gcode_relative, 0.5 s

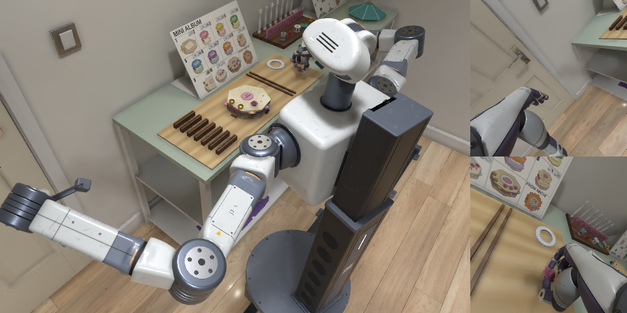R 584 -436 42, 0 -1 -100, 99 -12 1, 10, tips 18 29 107, 18 64 108, 7 44 63, -10 42 56, -22 42 51. L 229 703 223, 0 0 -100, -100 0 0, 96, tips 15 12 123, 21 -106 124, 4 -106 125, -13 -107 122, -28 -104 102. Base. Camera -375 632 925, 56 -41 -72, -58 -81 1

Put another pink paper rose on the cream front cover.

T1 G91 G1 X-36.0 Y114.7 Z16.5 A0.0 B0.0 C11.5 S0.0
